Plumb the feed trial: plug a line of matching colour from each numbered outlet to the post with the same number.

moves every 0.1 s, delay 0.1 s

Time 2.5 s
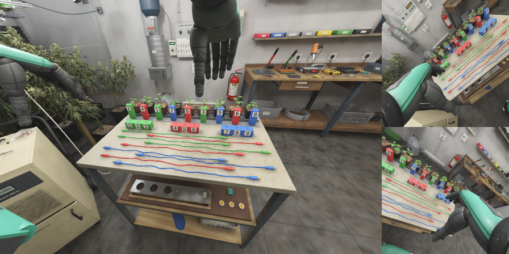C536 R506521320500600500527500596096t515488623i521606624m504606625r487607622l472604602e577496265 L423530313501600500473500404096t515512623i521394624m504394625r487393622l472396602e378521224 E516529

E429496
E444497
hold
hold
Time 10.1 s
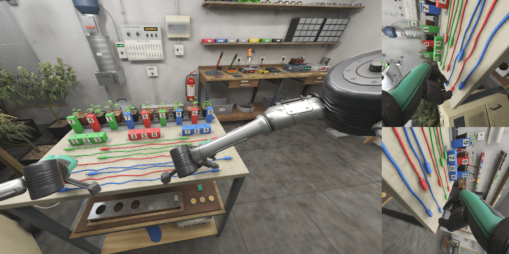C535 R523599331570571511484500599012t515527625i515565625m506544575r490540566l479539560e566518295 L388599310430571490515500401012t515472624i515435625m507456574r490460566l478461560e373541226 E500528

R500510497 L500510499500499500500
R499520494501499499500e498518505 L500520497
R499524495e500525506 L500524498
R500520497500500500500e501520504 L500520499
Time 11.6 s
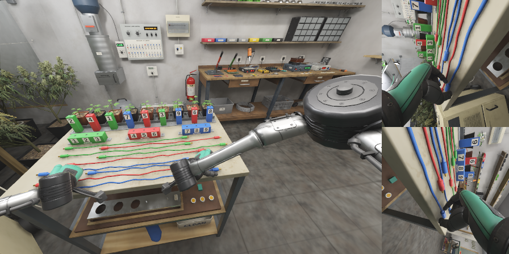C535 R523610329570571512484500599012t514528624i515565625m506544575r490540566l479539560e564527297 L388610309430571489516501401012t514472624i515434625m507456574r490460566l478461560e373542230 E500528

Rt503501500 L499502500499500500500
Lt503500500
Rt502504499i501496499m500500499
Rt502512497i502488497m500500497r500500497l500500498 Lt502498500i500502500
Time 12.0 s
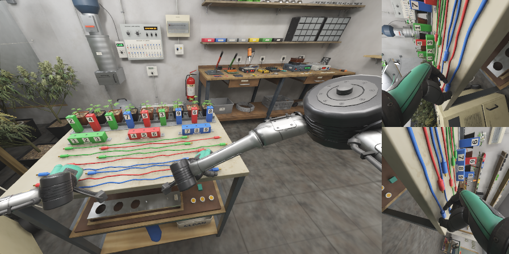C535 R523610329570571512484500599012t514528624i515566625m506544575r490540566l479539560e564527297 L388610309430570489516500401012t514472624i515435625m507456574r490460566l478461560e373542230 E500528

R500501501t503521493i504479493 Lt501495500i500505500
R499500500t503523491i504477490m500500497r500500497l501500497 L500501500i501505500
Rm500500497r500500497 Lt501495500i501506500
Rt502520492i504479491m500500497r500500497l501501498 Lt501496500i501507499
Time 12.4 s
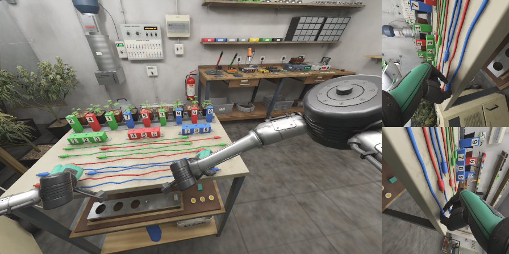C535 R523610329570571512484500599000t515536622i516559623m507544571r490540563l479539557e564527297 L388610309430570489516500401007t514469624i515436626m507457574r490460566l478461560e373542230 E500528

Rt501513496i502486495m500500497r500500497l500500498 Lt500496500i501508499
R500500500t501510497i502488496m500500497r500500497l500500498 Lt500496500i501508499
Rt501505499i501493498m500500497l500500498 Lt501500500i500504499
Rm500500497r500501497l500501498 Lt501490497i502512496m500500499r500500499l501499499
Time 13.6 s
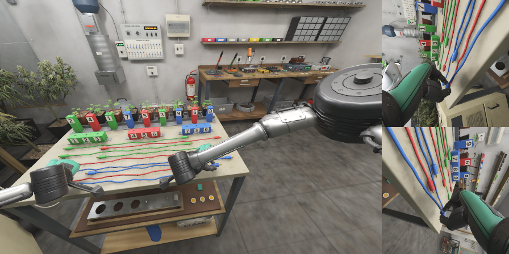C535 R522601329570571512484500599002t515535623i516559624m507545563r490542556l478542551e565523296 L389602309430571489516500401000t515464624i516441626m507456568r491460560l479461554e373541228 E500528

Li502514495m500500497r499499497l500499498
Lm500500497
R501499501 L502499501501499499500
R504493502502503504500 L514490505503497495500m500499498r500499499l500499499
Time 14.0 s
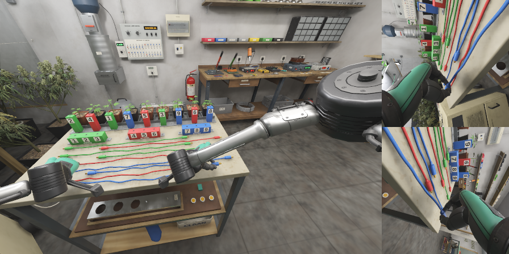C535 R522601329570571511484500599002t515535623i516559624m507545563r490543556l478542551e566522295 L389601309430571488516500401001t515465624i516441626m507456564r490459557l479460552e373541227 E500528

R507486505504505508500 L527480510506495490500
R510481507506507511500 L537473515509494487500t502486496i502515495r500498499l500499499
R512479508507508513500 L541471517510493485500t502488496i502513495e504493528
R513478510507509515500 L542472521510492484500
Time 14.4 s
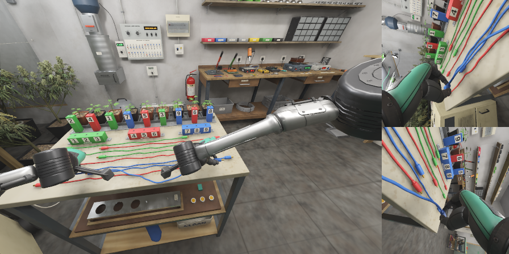C535 R524595331562578511491493599002t515535623i516559624m507545563r490543556l478542551e571520294 L400594313442581491524507403002t515465624i516441626m507455563r490458556l478459551e374540233 E500528

R514477513507509515500 L539474527510492483500
R514478516508510516500 L536481534509492484500
R513480520509511517500 L532485541509493485500
R512484524509511517500 L529488545509493486500
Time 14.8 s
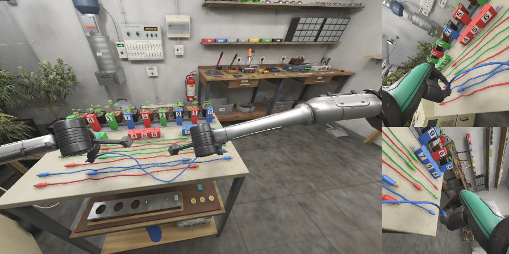C535 R529587337545588513508482598002t515535623i516559624m507545563r490543556l478542551e583518290 L417585326462593498537513408002t515465624i516442625m507455563r490457556l478459551e377538247 E500528

R512487527509511517500 L528489546510493486500t502484495i502516494
R512490529509511517500 L528490546510494486500t502482494i503518493
R512490530509510517500 L528490546509494486500t502479492i503521491e519497530
R512491530509510517500 L527490546509494486500t503476491i504524490e521496529
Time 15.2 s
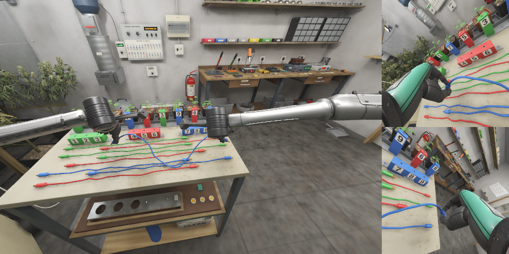C535 R533582348525595518528475593002t515535623i516559624m507545563r490543556l478542551e591519287 L429581345481598508548516414001t515465624i517442625m507455563r490457556l478459551e384537262 E500528

R511491530509510517500 L527489546510493486500t504474489i505526488
R511491530509511517500 L528490546510493486500t504473488i505527487
R511492530509511517500 L528490546510494486500
R511492530509511517500 L528491546510494486500
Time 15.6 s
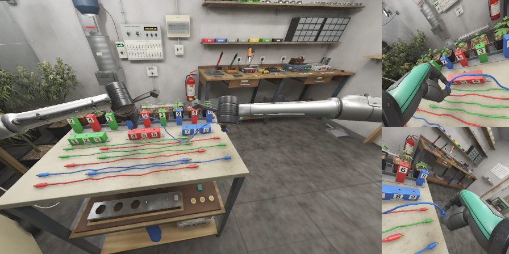C535 R537579361505596528548473584002t515535623i516559624m507545563r490543556l478542551e595522285 L441578365500598519560515421000t515464624i516442626m507455563r490457556l478459551e393537274 E500528

R511492530509510517500 L527490546510493486500e528501523
R511491530509510518500 L528490546510493486500e532501523
R511492529509511518500 L528490546510494486500e533502521
R510493528509511517500t501510497i502489497 L528490545510494486500e535504520
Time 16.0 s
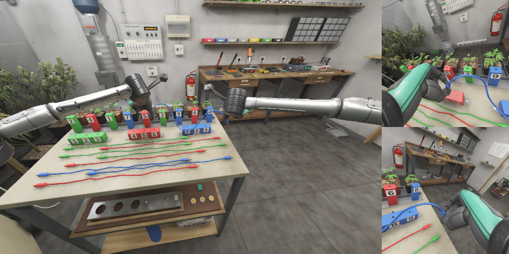C535 R540576374486591539566479572002t515535623i516559624m507545563r490543556l478542551e597526284 L454574384516593532570512429000t515464624i517441626m507455563r490457556l478459551e405538284 E500528

R509496526509510516500 L526493544510494486500e536505518
R508498526509510516500t500509497i501491497 L525495540510493486500
R507500525509510515500i501491497 L523499536510493487500
R506504523508509514500t501510497i502489496 L520503530510494487500
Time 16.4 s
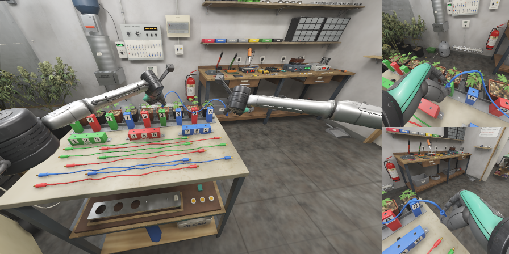C535 R543574386473581553579488560002t515535623i516559625m507545563r490543556l478542551e597529285 L465571401530584545578505437000t515464624i517441626m507455563r490457556l478459551e420539292 E500528

R505506520507508513500t502509498i502491497 L516506526509494488500
R504507517506507511500 L513506520508495489500
R502506513505505509500i501491497 L511506516507496492500
R501503507503503506500t501510497i501490497 L505503509504497495500t504477491i504525489
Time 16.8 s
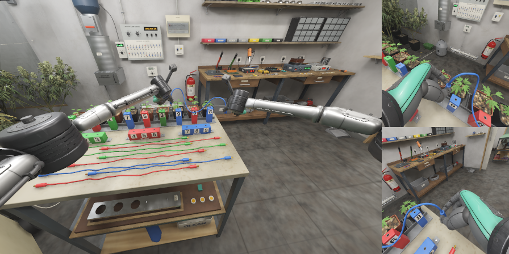C535 R545576393467571562586496551002t515535623i517559625m507545563r490543556l478542551e595534287 L471573411539574555582499443000t515464624i517441626m507455563r490457556l478459551e432543295 E500528

R501500502 Lt503485495i502517494l500499500
L500499500501500500500t503489496i502513495
hold
hold
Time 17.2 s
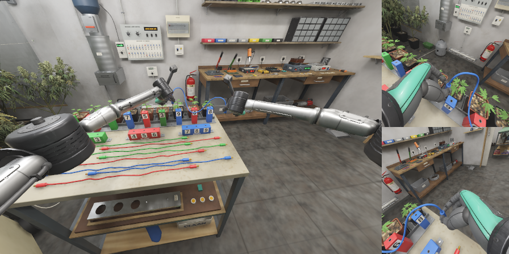C535 R545576396465568564588500548002t514535623i516559625m507545563r490543556l478542551e594535288 L473574414540570559584498445001t516465624i516441626m507455563r490457556l478458551e435544296 E500528

Lt501488496
hold
Rt502511497i501489496
L499499499
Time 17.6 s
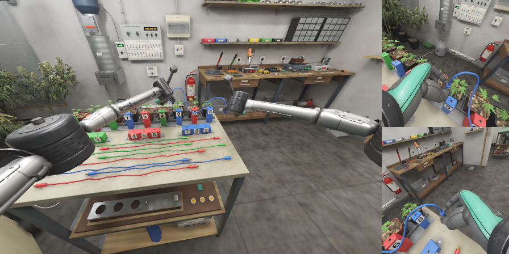C535 R545576396465568564588500548002t514535623i516559625m507545563r490543556l478542551e594535288 L473574413540570559584498445002t517465624i516442625m507455563r490457556l478458551e435544295 E500528

L502500498
L511503496503500501500
L519505494504500502500
L520506494505500503500e505502501
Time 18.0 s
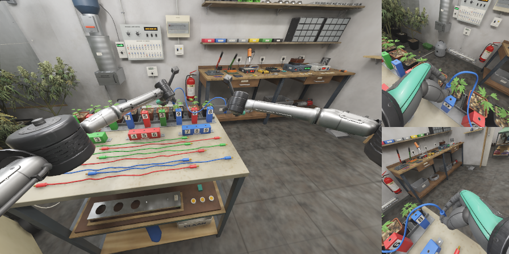C535 R545576396465568564588500548002t514535624i516559625m507545563r490543556l478542551e594535288 L476575413540569560584500445002t517465624i516442625m507455563r490457556l478458551e435544295 E500528

L515506496504500502500
L508508500
L503508502
L500505502
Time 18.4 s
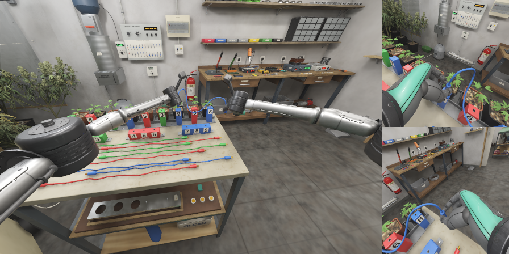C535 R545576395465568564588500548002t514535624i516559625m507545563r490543556l478542551e594535288 L481578412538567563584504446002t517465624i516442625m507455563r490457556l478458551e437546296 E500528

Lt500487496i502513496
hold
hold
hold
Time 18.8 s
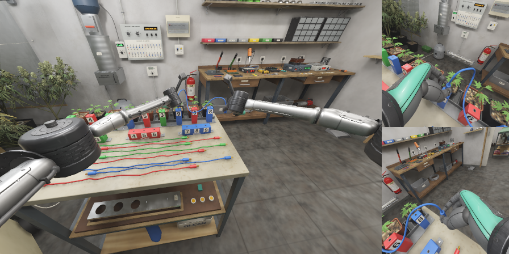C535 R545576395465568564588500548002t514535624i516559625m507545563r490543556l478542551e594535288 L481579412538567563584504445001t516465624i516441626m507455563r490457556l478458551e438546296 E500528

L499501500
L499503501
L499504501
L500503501
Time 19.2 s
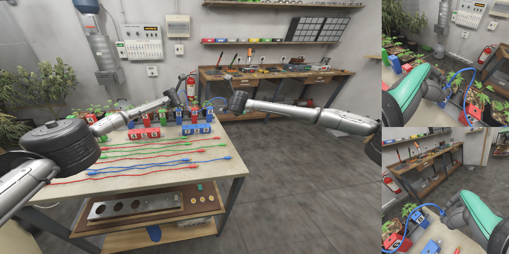C535 R545576395465568564588500548002t514535624i516559625m507545563r490543556l478542551e594535288 L480580412538568563584504445001t516465624i516441626m507455563r490457556l478458551e438546296 E500528

L500504501
L501505500
L501505499
Lt500485495i503517494
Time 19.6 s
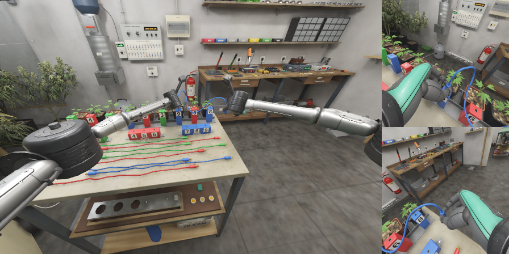C535 R545576396465568564588500548002t514535624i516559625m507545563r490543556l478542551e594535288 L480581413538567563584504446001t516465624i516441626m507455563r490457556l478458551e439547296 E500528

Rt503511497 Lt500482494i503520492
Lt500480492i503522490
Lt501477491i504524489
Lt501474489i503527487
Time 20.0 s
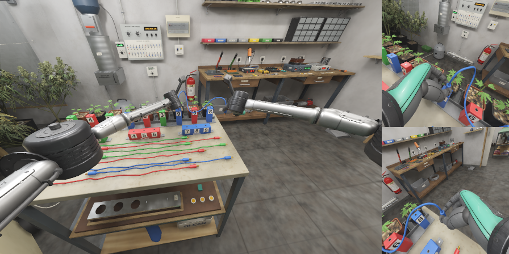C535 R545576395465568564588500548002t515535624i516559625m507545563r490543556l478542551e594535288 L481582413538567563584504445001t516464624i520442626m507455563r490457556l478458551e438548296 E500528

Lt502473488i501527486
Li505527487
Lt504469485i505531484
L500502501t505465482i507535480
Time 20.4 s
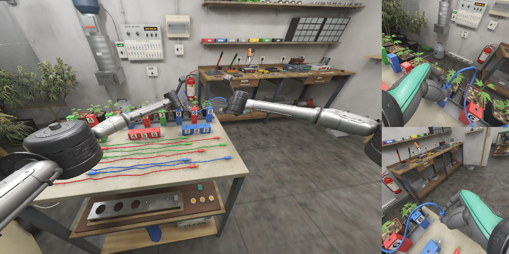C535 R545576395465568564588500548002t516535624i516559625m507545563r490543556l478542551e594535288 L481582413538567563584504445001t515464624i516442625m507455563r490457556l478458551e439548296 E500528

L501505502t505464481i508536479
L501507501
L501509500
L501510500
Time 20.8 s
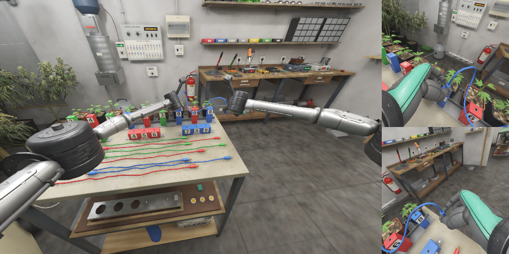C535 R545576396465568564588500548002t516535624i516559625m507545563r490543556l478542551e594535288 L481582413538567564584504445000t516463624i516442625m507455563r490457556l478458551e439548296 E500528

L501511501
hold
hold
hold
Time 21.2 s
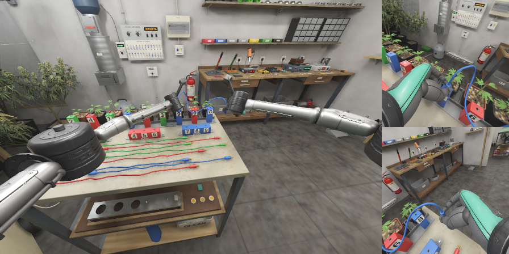C535 R545576396465568564588500548002t516535624i516559625m507545563r490543556l478542551e594535288 L481583413538567564584505446000t516463624i516442625m507455563r490457556l478458551e440549296 E500528

L500503500
L499500500
L500498500
hold
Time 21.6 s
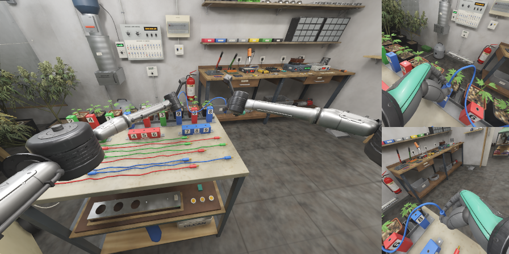C535 R545576395465568564588500548002t516535624i516559625m507545563r490543556l478542551e594535288 L480583413538567563584504445000t516464624i516442625m507455563r490457556l478458551e439548296 E500528

L500498499
Lt502471486i506531484r500499499
Lt501479492i504524490m500499499l500500499
Lt500484494i503518493
L500498500t501482493i503521491
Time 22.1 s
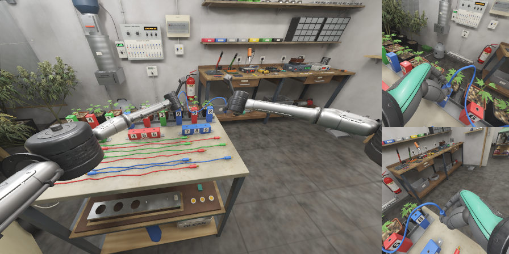C535 R545576395465568564588500548002t516535624i516559625m507545563r490543556l478542551e594535287 L480583413538568563584504446000t516464624i516442626m507455563r490457556l478458551e439548295 E500528

Lt501485494i502517493
L500499499t501494498i502506498
L500500499t501500500i501499500
Lt500501500i500499500
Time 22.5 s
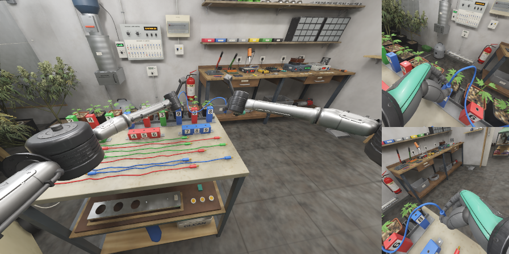C535 R545576395465568564588500548002t516535624i516559625m507545563r490543556l478542551e594535287 L481583413538568563584504446002t515465624i517441626m507454562r490456555l478458550e439548295 E500528

Lt500501500i500498500
Rt501511496 Lt500502500i500498500
L499499499t500505500i500495500m500501502r500501502l500501501
L496494493t500506500i499495499m500502507r500502504l501502505
R499500499 L492487486m500502508r500504505l501502504
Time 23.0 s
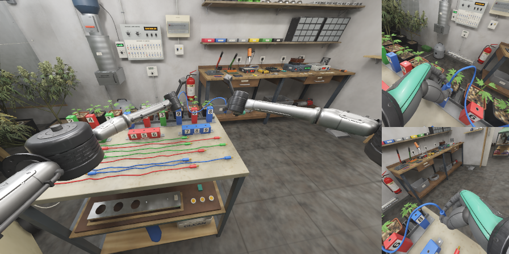C535 R545576395465568564588500548002t515535624i516559625m507545563r490543556l478542551e594535287 L480583412538568563584504445007t515468624i517437626m507454562r490457555l478458550e439548296 E500528

R494500495 L487481478t500502500i499499499m500502507r500502506l501502506e466491495
R489501491 L486479472499501502500i499500500m499500506l500501503
R486502489 L486480463497503506500m499500502r500501503l500500502
R486503488 L488484455494505510500m500500502r500500502l501500502
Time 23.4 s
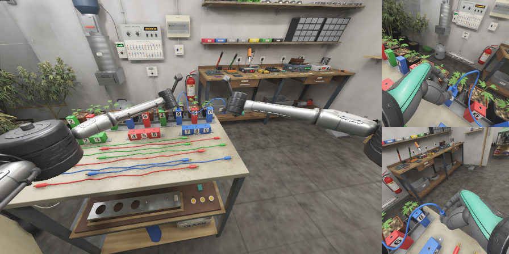C535 R543577394465568564588500548002t515535624i516559625m507545563r490543556l478542551e594535288 L476576405537568563584505445012t515472624i516434625m507457571r490460562l478461556e426546293 E500528

R486503489 L489486449492506512500m500500502r500500502l501500502e463486486
R487502490 L488487447491507513500r500500502e466484485
R488503491 L484490448491507515500m500499501r500500502l500500502e467485483
R488503492 L480493451491507516500l500500501e470487482
